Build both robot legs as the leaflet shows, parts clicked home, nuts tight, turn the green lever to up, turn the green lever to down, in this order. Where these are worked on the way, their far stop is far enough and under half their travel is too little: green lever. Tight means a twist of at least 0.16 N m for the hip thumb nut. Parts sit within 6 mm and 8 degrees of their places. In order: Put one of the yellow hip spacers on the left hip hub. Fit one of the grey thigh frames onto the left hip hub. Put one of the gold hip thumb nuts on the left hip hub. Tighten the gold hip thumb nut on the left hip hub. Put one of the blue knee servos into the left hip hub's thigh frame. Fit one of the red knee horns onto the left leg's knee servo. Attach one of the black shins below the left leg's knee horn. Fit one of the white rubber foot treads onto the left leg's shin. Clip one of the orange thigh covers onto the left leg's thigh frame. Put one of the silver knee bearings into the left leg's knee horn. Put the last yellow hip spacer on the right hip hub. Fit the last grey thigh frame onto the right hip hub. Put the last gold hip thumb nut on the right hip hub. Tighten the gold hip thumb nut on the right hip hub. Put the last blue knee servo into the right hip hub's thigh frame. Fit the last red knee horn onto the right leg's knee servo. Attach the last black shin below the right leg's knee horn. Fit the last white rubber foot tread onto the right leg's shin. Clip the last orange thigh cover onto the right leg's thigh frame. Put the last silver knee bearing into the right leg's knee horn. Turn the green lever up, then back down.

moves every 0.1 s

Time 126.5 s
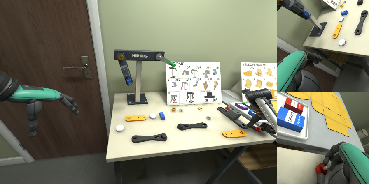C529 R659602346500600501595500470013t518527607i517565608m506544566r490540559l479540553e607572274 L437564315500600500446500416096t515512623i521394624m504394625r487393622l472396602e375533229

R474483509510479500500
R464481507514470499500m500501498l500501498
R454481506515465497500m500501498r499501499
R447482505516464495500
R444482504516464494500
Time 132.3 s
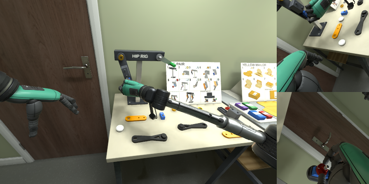C529 R491558376488504599401507488013t515527607i517565609m506545563r490543556l478541551e595558292 L437564315500600500446500416096t515512623i521394624m504394625r487393622l472396602e375533229

hold
hold
hold
hold
R499499499499501500500
R498499500
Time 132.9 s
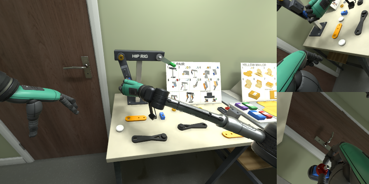C529 R491558376491507599401508491013t515527607i517565609m506545563r490543556l478541551e594558293 L437564315500600500446500416096t515512623i521394624m504394625r487393622l472396602e375533229

R499499502
R500499503
R500500503
R500500504
R500500505
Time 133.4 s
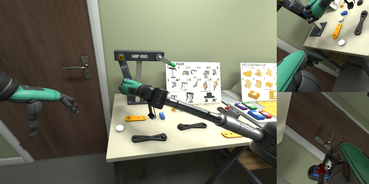C529 R491558377491507599401508491013t515528606i517565609m506545563r490543556l478541551e593558294 L437564315500600500446500416096t515512623i521394624m504394625r487393622l472396602e375533230

R500500500t501508496
hold
Ri503487493
hold
hold
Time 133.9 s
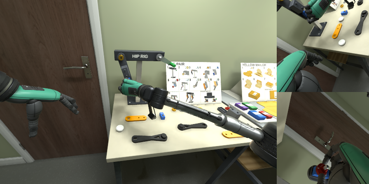C529 R491558377491507599401508491013t516527607i519565609m506545563r490543556l478541551e593558293 L437564315500600500446500416096t515512623i521394624m504394625r487393622l472396602e375533229

hold
R501500500
R501500499500500501500
R502500499498498504500t501507497i501489495
R502500499497497506500t500503498i500492496l500501500
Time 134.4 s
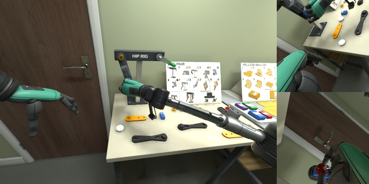C529 R491558376490508599401504489013t516527607i518565609m506545563r490543556l478541551e594558293 L437564315500600500446500416096t515512623i521394624m504394625r487393622l472396602e376533229

R501499499498498505500t500502498i500493497
hold
hold
Rt499503498
hold
Ri501492496
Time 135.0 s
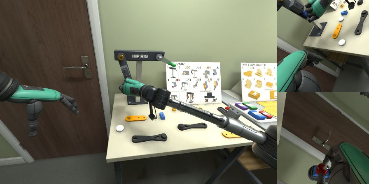C529 R491558376488509599401500488013t517527607i517565608m506545563r490543556l478542551e595559292 L437564315500600500446500416096t515512623i521394624m504394625r487393622l472396602e375533229

R500500500499499499500t500504497
R499500501i502492496
R500499503
R500500503
R500500503i501491496
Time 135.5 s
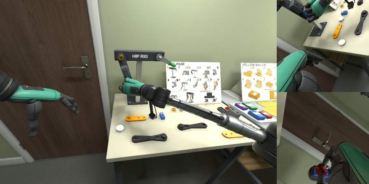C529 R491558377487510599401501487013t517527607i518565608m506545563r490543556l478542551e595558293 L437564315500600500446500416096t515512623i521394624m504394625r487393622l472396602e375533229

R500500503t499506497i501490495
R500500504t500507497i502489495
R499500504i502488494
R499500503t500508496
R500500504t500509495
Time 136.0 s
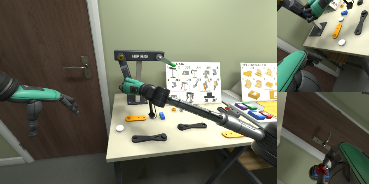C529 R491558378487510599401501487013t517527607i517565608m506545563r490543556l478542551e594557293 L437564315500600500446500416096t515512623i521394624m504394625r487393622l472396602e375533230

hold
R500500505
R499500506t500509496
R500500501
hold
hold
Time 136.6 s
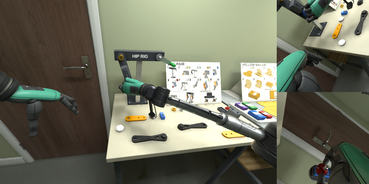C529 R491558378487510599401501487013t517527607i517565608m506545563r490543556l478542551e594557293 L437564315500600500446500416096t515512623i521394624m504394625r487393622l472396602e375533229

hold
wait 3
R499500502502502500500
R499499503503503500500
R499499504
R499499504
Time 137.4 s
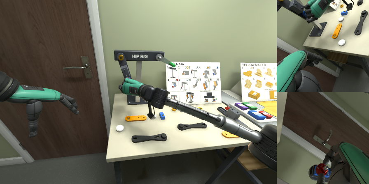C529 R491558378490507599401502490013t517527607i518565607m506545563r490543556l478542551e593560293 L437564315500600500446500416096t515512623i521394624m504394625r487393622l472396602e375533230

R500500501
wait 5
R499500501
R498500500
R498501499
R498501499500500500500
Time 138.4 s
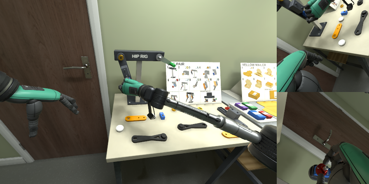C529 R491558378490507599401502490013t517527607i518564608m506545563r490543556l478542551e593560293 L437564315500600500446500416096t515512623i521394624m504394625r487393622l472396602e375533229

R498501499
hold
hold
R499500500t500505498i501494498
R500499501t501500500i500499500
R501499501t500499500i500501500
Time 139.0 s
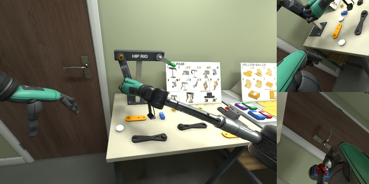C529 R491558378490507599401502490013t517527607i518564608m506545563r490543556l478542551e593560293 L437564315500600500446500416096t515512623i521394624m504394625r487393622l472396602e375533229

R501499500t500498500i500502500
R502499498t499497500i499503500
R503499495t499496500i499503500
R502499494t499496500i499506500m500499505r500499502l500500502
R501500495t500498499m500499506r500498506l501498505
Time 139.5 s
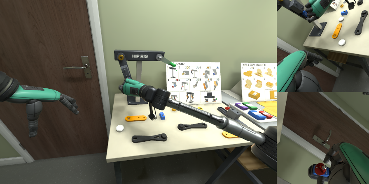C529 R492558376490507599401502490021t516521607i517570608m506544565r490543557l478542552e594560292 L437564315500600500446500416096t515512623i521394624m504394625r487393622l472396602e375533229

R500500497m500500506r500498504l501497506
Rm500500506r500497504l500499503
Rm500500505r500498504l500500502
Rl500500502
Rt501503500i501497500m500500502r500501504l501499503
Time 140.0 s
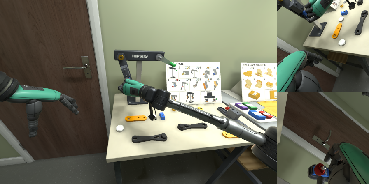C529 R492558376490507599401502490022t516521606i517572608m506544573r490539564l478540558e595560292 L437564315500600500446500416096t515512623i521394624m504394625r487393622l472396602e375533229

R500500499500500505500t501508500i501491500
R500500499500500510500t501512500i501488500
R500501499500500511500i501489500
R501500500501500512500i501494500
R501500500501500512500t500504500
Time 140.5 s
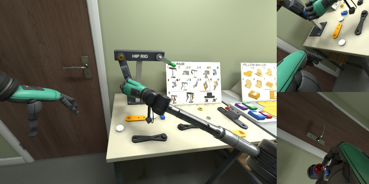C529 R492558376489505599402483490002t517534607i518559608m506544574r490540566l479539559e593569289 L437564315500600500446500416096t515512623i521394624m504394625r487393622l472396602e375533229

R500500499501500512500t500496500i500498499
R500500499501500512500t500498498i501494497m500500498r500500498l500500499
R500501499500499512500t500501500i500499500m500500501r499500500l500500501
R500500499500499511500m500500501r500500501
R501500500501500511500i500500501r500500501l500500501
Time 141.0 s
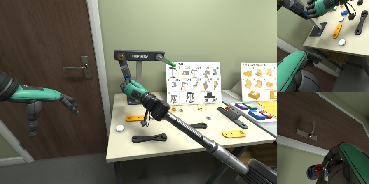C529 R492558375487503599408462489001t517535607i518557608m506543574r490540566l478539560e588584283 L437564315500600500446500416096t515512623i521394624m504394625r487393622l472396602e376533229

R501500501t501503498i501497498m500500499r500500499l500500499
R500501502500500502500t501503497i501496497m500500497r500500497l501500497
R500500504t500501500i500501500m499500500r501500500l501500500
R500500506m500500501r500500501
R500500507i499501501
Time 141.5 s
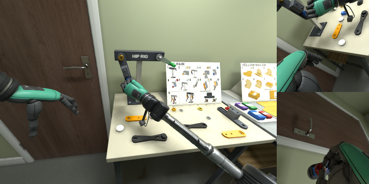C529 R492558377487502599410459489000t518536606i519558608m506543574r490540566l479539559e584588282 L437564315500600500446500416096t515512623i521394624m504394625r487393622l472396602e375533229

R499500507t499500501
R499500506
R500500508
hold
R500500507500501500500i499501502
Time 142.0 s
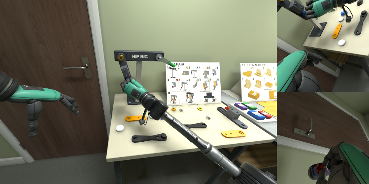C529 R492558379487502599410458489000t517536606i519557607m506543574r490540566l479539560e583587283 L437564316500600500446500416096t515512623i521394624m504394625r487393622l472396602e375533230

Rt500501501
hold
Rt500497501i498506502 L501500502
R501500505t500490503i498513502 L505498503
R501500502t498483502i496521502 L513495504500499500500
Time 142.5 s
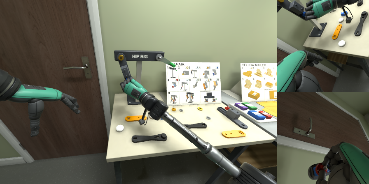C529 R492558378487502599410458489006t517532606i518563607m506543574r490540566l479539560e583587283 L439563316500600500447500415096t515512623i521394624m504394625r487393622l472396602e376533231

R501500499t498477502i496527501 L527494506500496500500
R501500497500500500500t497479499i497516499 L540494508500492500500
R501499494t500492499i500502499 L549496510500488500500
R503499491499500500500t501501500i501495500 L550499509500485500500e521481542
R508500482495500499500t501504499i501495500e504499497 L544504508500485500500e523481537
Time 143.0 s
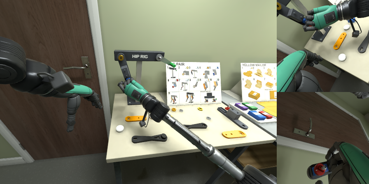C529 R493558375487503599410458490033t516514607i516580608m506543574r490540566l479539560e585588281 L462561321500600499465499406096t515512623i521394624m504394625r487393622l472396602e383526247

R516499472489500498500e537477497 L535508506501486500500
R529497469479499496500e559445502 L523510503501490500500
R542492472472499495500e562425497 L512508501500495500500
R544493477469500494500e551425490 L504505500
R544492483471500495500
